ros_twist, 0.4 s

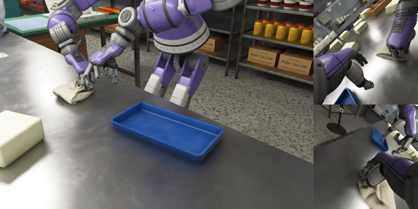R 433 10 15, 1 0 -100, -6 100 0, 11, tips 15 32 125, 23 58 125, 6 57 125, -10 40 66. L 456 165 92, 1 -1 -100, -95 32 -1, 63, tips 15 -8 125, 24 -86 125, 6 -85 125, -10 -40 66. Base. Camera 944 931 466, -62 -64 -46, -72 69 0

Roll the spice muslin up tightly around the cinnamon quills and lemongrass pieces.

right_twist: {linear: {x: 0.001, y: 0.000, z: -0.001}, angular: {x: 0.00, y: 0.00, z: 0.00}}
right_gripper: {position: 0.000}
right_thumb: {thumb_x: 0.001, thumb_y: 0.013, thumb_z: 0.001}
right_index: {index_x: 0.000, index_y: -0.016, index_z: 0.000}
right_middle: {middle_x: 0.000, middle_y: -0.016, middle_z: 0.000}
right_ring: {ring_x: 0.000, ring_y: 0.000, ring_z: 0.000}
left_twist: {linear: {x: 0.000, y: 0.000, z: 0.000}, angular: {x: 0.00, y: 0.00, z: 0.00}}
left_gripper: {position: 0.063}
left_thumb: {thumb_x: 0.000, thumb_y: 0.000, thumb_z: 0.000}
left_index: {index_x: 0.000, index_y: 0.000, index_z: 0.000}
left_middle: {middle_x: 0.000, middle_y: 0.000, middle_z: 0.000}
left_ring: {ring_x: 0.000, ring_y: 0.000, ring_z: 0.000}
cmd_vel: {linear: {x: 0.000, y: 0.000}, angular: {z: 0.000}}
